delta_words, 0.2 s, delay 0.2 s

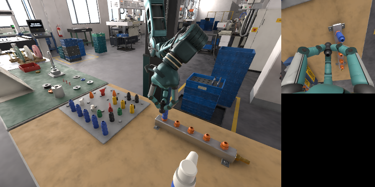R 84 287 389, -1 100 0, 98 1 18, 15, tips 0 -16 151, 14 8 151, -14 8 152. Base. Camera 438, 0 52 85, 100 1 0

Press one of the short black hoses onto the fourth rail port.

R right 69 down 35 away 6 ccw 2 close 15t500522488i474485482m527483481
